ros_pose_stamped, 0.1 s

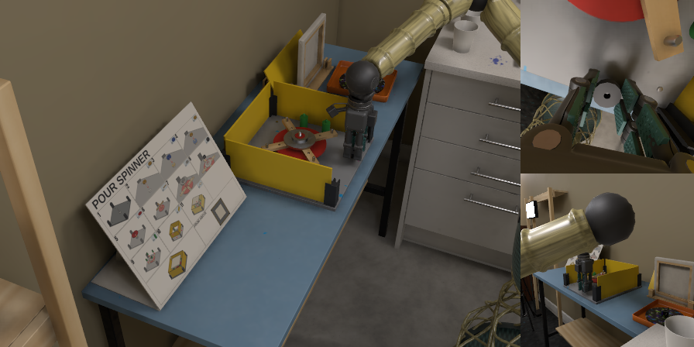R 652 -119 38, 0 0 -100, 5 -100 0, 33. Base. Camera 331 1327 1173, 30 -71 -64, -92 -38 -1
pose: {position: {x: 0.6521, y: -0.1190, z: 0.0379}, orientation: {x: -1.000, y: -0.025, z: 0.000, w: 0.000}}
gripper: {position: 0.0330}
base: {forward: 0.0000, left: 0.0000, turn_left: 0.000}

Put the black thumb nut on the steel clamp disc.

pose: {position: {x: 0.6690, y: -0.1139, z: 0.0730}, orientation: {x: -0.999, y: -0.045, z: 0.000, w: 0.001}}
gripper: {position: 0.0235}
